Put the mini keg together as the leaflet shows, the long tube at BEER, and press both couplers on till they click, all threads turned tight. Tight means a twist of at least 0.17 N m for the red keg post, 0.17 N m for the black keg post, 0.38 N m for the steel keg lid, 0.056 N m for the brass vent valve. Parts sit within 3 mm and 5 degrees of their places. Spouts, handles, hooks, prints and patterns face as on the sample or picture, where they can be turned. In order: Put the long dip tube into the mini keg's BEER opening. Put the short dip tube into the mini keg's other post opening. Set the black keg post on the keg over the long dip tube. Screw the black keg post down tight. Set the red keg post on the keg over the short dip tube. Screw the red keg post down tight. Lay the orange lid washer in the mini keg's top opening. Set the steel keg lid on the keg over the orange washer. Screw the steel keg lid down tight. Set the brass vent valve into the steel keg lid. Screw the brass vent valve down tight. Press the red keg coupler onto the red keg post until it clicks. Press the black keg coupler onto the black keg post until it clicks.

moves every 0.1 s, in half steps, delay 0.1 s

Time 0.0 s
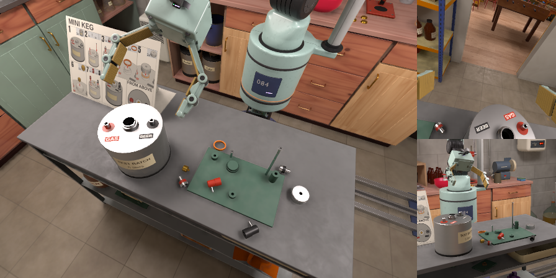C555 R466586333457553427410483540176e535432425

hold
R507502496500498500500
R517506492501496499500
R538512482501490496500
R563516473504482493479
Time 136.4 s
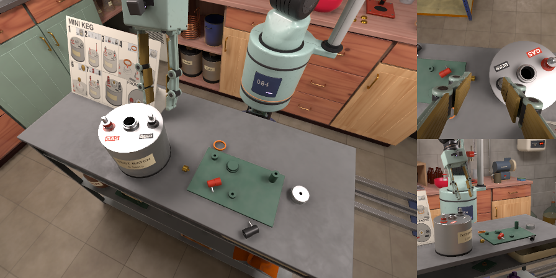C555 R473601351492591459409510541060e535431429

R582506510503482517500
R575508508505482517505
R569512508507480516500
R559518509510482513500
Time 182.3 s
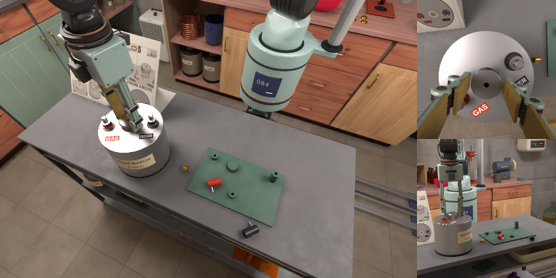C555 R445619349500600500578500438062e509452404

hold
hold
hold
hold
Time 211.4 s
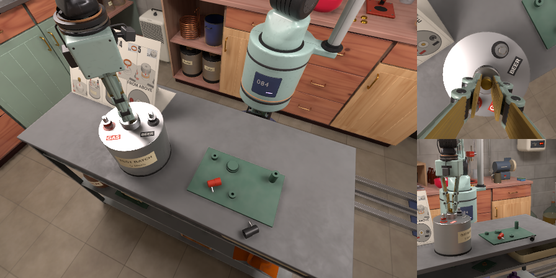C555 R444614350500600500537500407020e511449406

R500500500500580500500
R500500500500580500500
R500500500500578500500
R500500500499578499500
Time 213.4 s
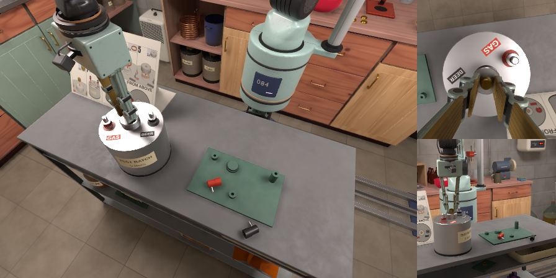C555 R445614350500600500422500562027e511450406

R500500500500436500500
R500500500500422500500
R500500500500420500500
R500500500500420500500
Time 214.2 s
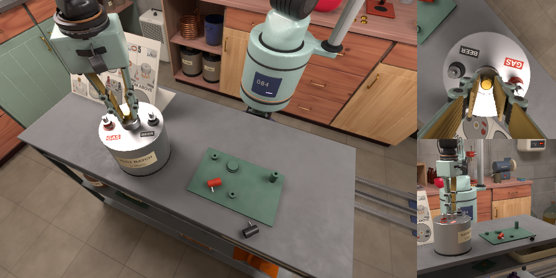C555 R445614350500600500408500460027e511449406

R500500500500422500500
R500500500500420500500
R500500500500420500500
R500500500500422500500
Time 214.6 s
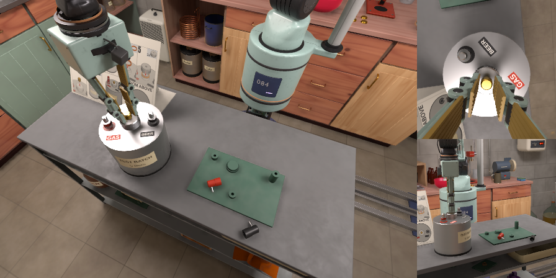C555 R445614350500600500447500415027e511449406

R500500500500422500500
R500500500500422500500
R500500500500422500500
R500500500500422500500
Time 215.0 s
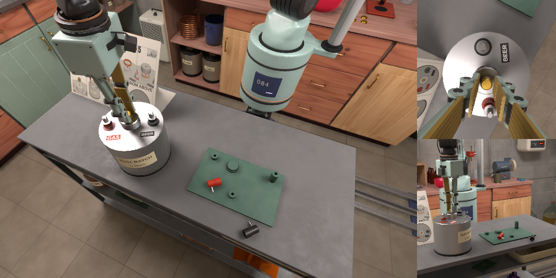C555 R445614350500600500505500400027e511449406

R499500501500420500500
R500500500500420500500
R500500500500422500500
R500500500500422500500
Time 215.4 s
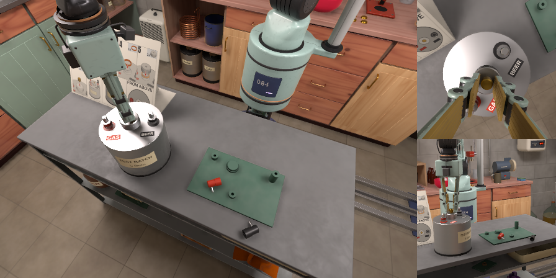C555 R444614350500600499561500421027e511449406

R500500500500422500500
R500500500500422500500
R500500500500422500500
R500500500501420501500
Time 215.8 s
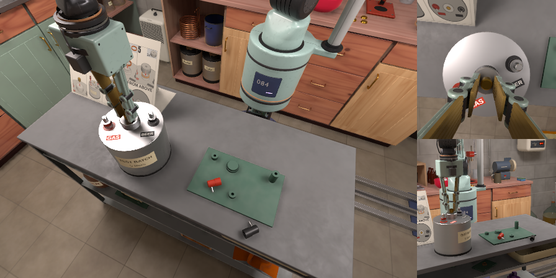C555 R445614350500600499592500462027e511449406

R500500500501420501500
R500500500500420500500
R499500501500422500500
R500500500500422500500
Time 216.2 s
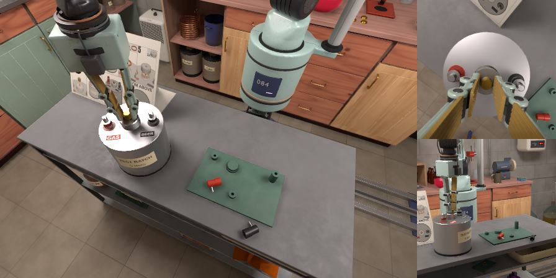C555 R444614350500600500596500529027e511449406

R501500499500422500500
R500500500500422500500
R500500500500422500500
R500500500500420500500
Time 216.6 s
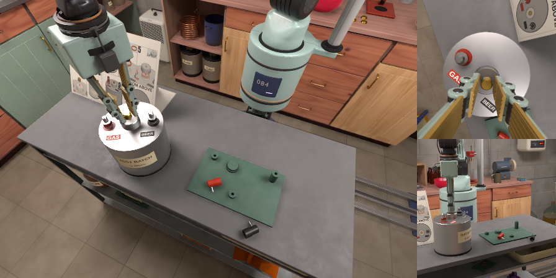C555 R445614350500600500563500578027e511449406

R500500500500420500500
R500500500500422500500
R500500500500422500500
R500500500500422500500
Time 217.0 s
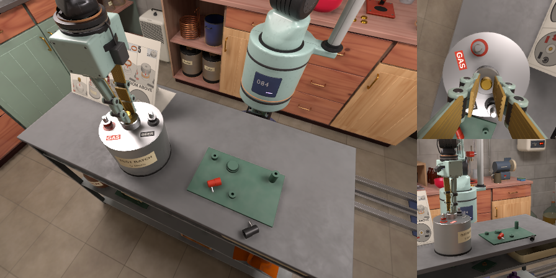C555 R445614350500600500507500600027e511449406

R500500500500422500500
R500500500500428500500
R500500500500454500500
R500500500
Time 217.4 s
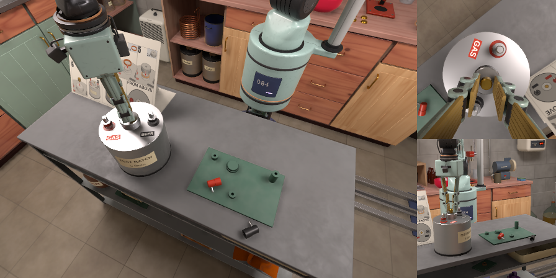C555 R445614350500600500457500590027e511449406

hold
R500500500500502500486
R500500500
hold
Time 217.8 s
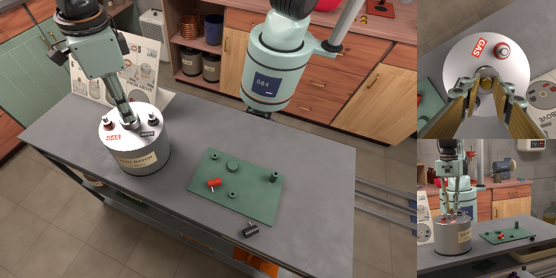C555 R445614350500600500451500587027e511449406

hold
hold
hold
R499500501500532500490
R499500501500566500500
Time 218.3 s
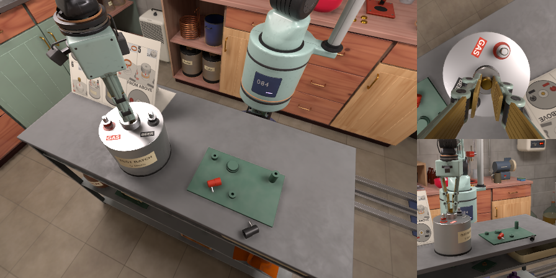C555 R445614350500600500454500589020e511449406

R500500500500580500500
R500500500500580500500
R499500501500578500500
R499500501500578500500
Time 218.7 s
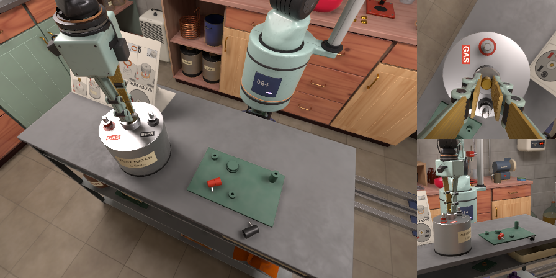C555 R445614350500600500504500600020e511449406

R499500501500580500500
R499500501500580500500
R499500501500578500500
R499500501500578500500
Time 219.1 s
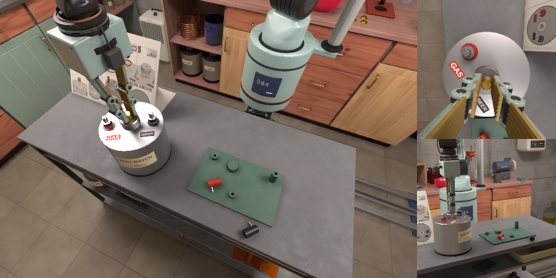C555 R445614350500600500566500575020e511450406

R499500501500580500500
R499502501500578500500
R499502501500578500500
R499500501500578500500
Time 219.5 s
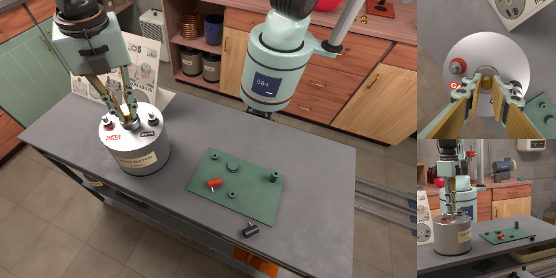C555 R445614350500600500595500531020e511450406

R499502501500578500500
R499500501500580500500
R499500501500580500500
R499500501500578500500
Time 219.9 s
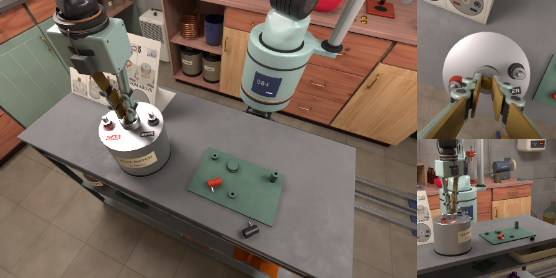C555 R444614350500600500593500464020e511450406

R500500500500578500500
R500500500500578500500
R500500500500578500500
R499500501500580500500
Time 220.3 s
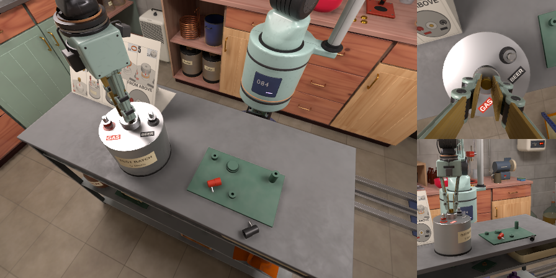C555 R444614350500600500557500418020e511449406

R499500501500580500500
R500500500500578500500
R500500500500578500500
R500500500500578500500
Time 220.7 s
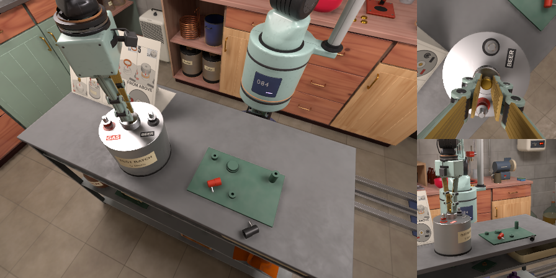C555 R444614350500600500500500400020e511449406

R500500500500578500500
R500500500500580500500
R500500500500580500500
R500500500500578500500
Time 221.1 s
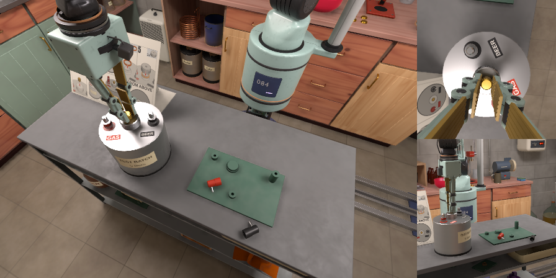C555 R444614350500600500443500418020e511449406

R500500500500578500500
R500500500500578500500
R500500500500580500500
R500500500500580500500
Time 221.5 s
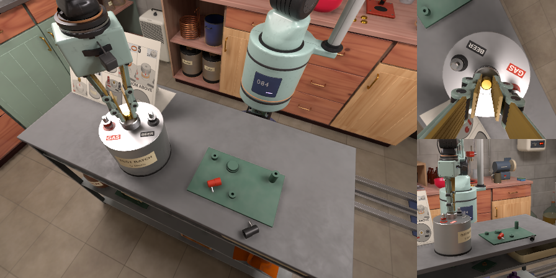C555 R444614350500600500406500465020e511449406

R500500500500578500500
R500500500499578499500
R500500500500578500500
R500500500500578500500
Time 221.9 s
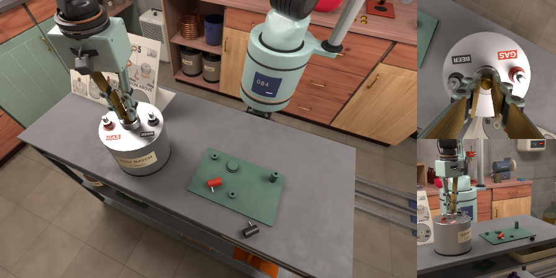C555 R445614350500600500403500524020e511449406

R500500500500574500510
R500500500499546499507
hold
R499500501500502500500
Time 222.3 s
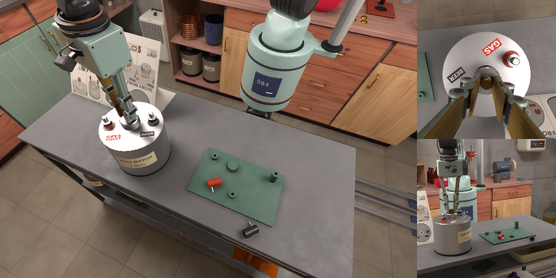C555 R445614350500600500422500563029e511450406

R500500500500494500500
R500500500500466500500
R500500500500436500500
R500500500500422500500
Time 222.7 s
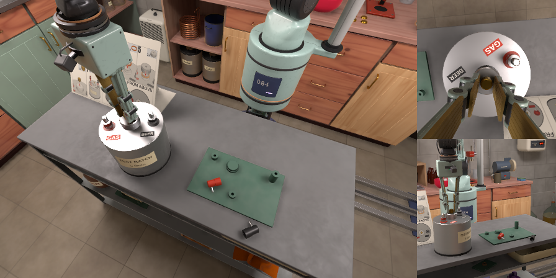C555 R444614350500600500416500554027e511450406

R500500500500420500500
R500500500500420500500
R500500500500420500500
R500500500500422500500
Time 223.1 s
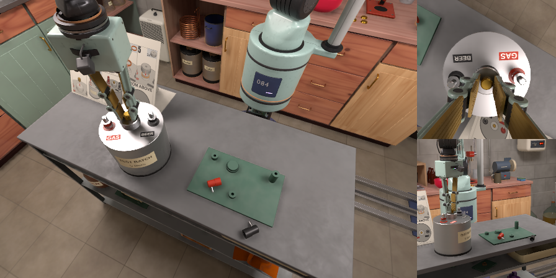C555 R445614350500600500401500489027e511450406

R500500500500422500500
R500500500500422500500
R500500500500422500500
R500500500500420500500
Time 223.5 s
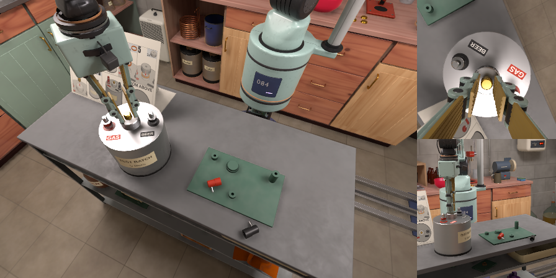C555 R445614350500600500419500441027e511450406

R500500500500420500500
R500500500500422500500
R500500500500422500500
R500500500500422500500
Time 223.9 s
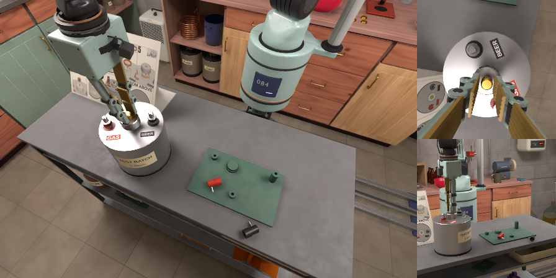C555 R445614350500600500468500405027e511450406

R500500500500422500500
R500500500500422500500
R500500500500422500500
R500500500500420500500
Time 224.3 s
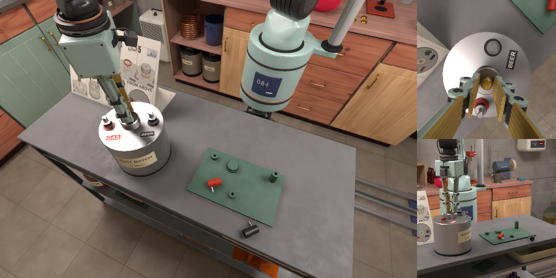C555 R445614350500600500534500406027e511450406

R500500500500420500500
R500500500500422500500
R500500500500422500500
R500500500500420500500
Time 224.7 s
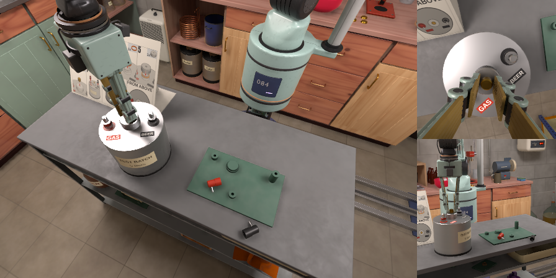C555 R445614350500600500577500436027e511450406

R500500500500422500500
R500500500500422500500
R500500500500422500500
R500500500500422500500
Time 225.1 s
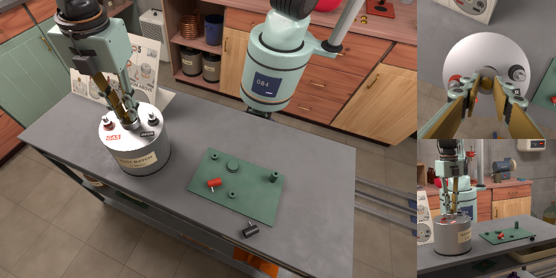C555 R445614350500600500600500499027e511450406

R500500500500420500500
R500500500500420500500
R500500500500422500500
R500500500500422500500
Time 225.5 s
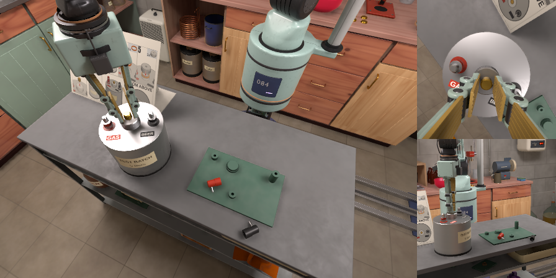C555 R445614350500600500583500556027e511450406

R500500500500422500500
R500500500500422500500
R500500500500422500500
R500500500500420500500
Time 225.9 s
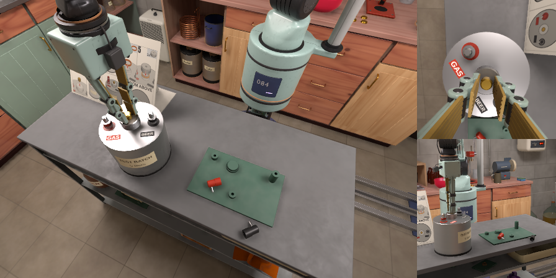C555 R445614350500600500537500593027e511450406

R500500500500420500500
R500500500500422500500
R500500500500422500500
R500500500500426500500
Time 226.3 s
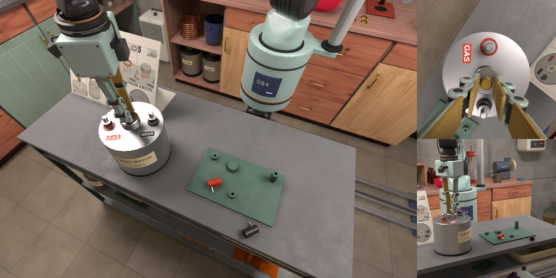C555 R445614350500600500484500599027e511450406

R500500500500454500500
hold
hold
R500500500500502500486
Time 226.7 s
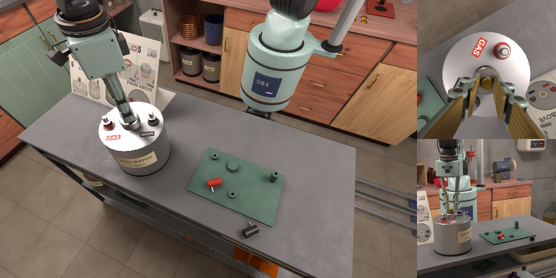C555 R445614350500600500450500587027e511450406

hold
hold
hold
hold
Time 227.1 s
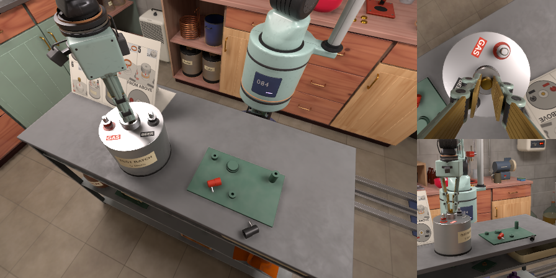C555 R445614350500600500451500587020e511450406

hold
hold
R499500501500500500490
hold
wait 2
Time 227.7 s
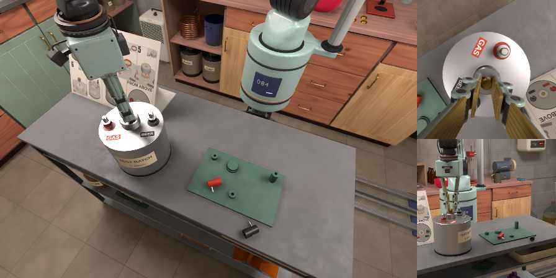C555 R445614350500600500451500587020e511450406

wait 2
R500500500500532500500
R500500500500566500500
R499500501500580500500
R499500501500580500500
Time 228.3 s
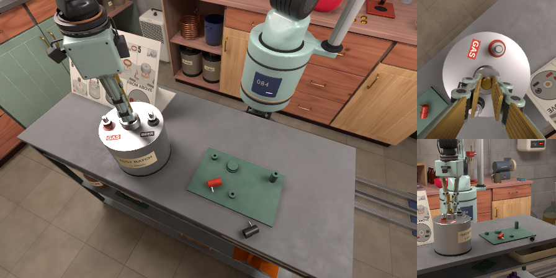C555 R445614350500600500481500598020e511450406

R499500501500578500500
R499500501500578500500
R499500501500580500500
R499500501500578500500
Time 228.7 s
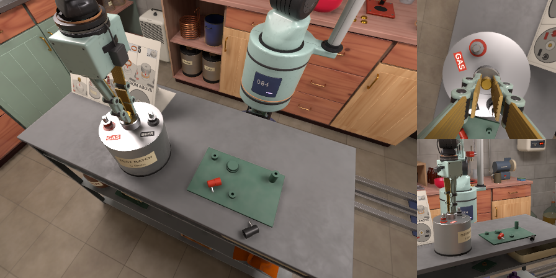C555 R445614350500600500541500591020e511450406

R499500501500578500500
R499500501500578500500
R499500501500580500500
R499500501500580500500
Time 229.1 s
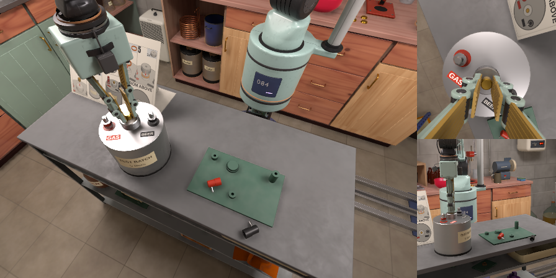C555 R445614350501600500585500552020e511450406

R499500501500578500500
R499500501501578501500
R499500501501578501500
R499500501500578500500
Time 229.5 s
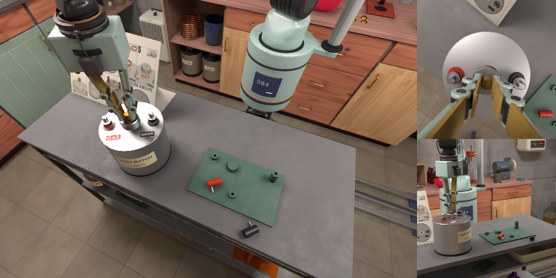C555 R445614350500600500600500494020e511450406

R499500501500580500500
R500500500501580501500
R500500500500578500500
R499500501500578500500
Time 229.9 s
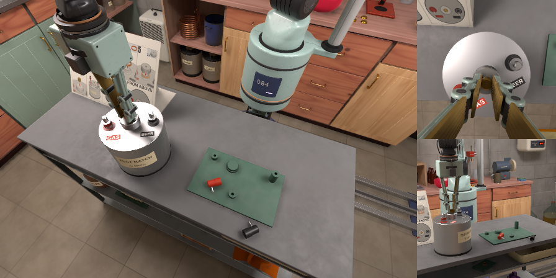C555 R444614350500600500583500444020e511450406

R499500501500578500500
R500500500500578500500
R500500500500580500500
R500500500500578500500
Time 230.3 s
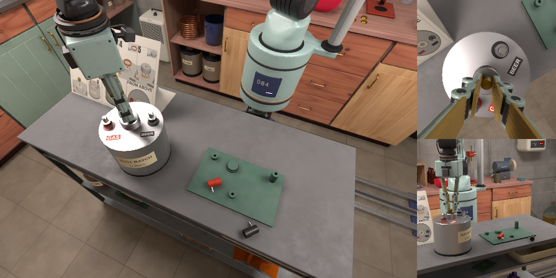C555 R444614350500600500530500405020e511450406

R500500500500578500500
R500500500500580500500
R500500500500580500500
R500500500500578500500
